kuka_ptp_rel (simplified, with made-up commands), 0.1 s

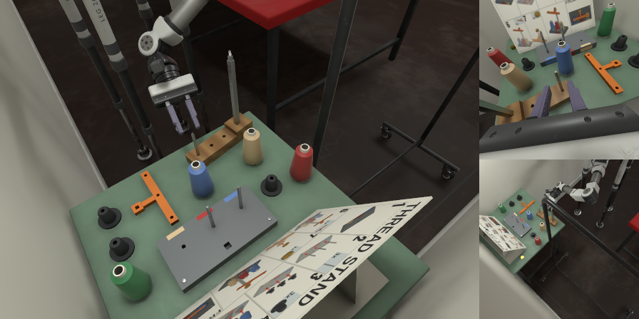R joints -20 103 126 133 -12 -74 59, 673 -252 881, 79 -31 -53, -36 -93 0, 32. Torso joints 673. Base. Camera 1135 -504 1379, -46 41 -79, 72 69 -7

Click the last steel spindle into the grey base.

PTP_REL {A1 0.19, A2 -0.68, A3 0.56, A4 -0.64, A5 0.70, A6 0.10, A7 -0.11}
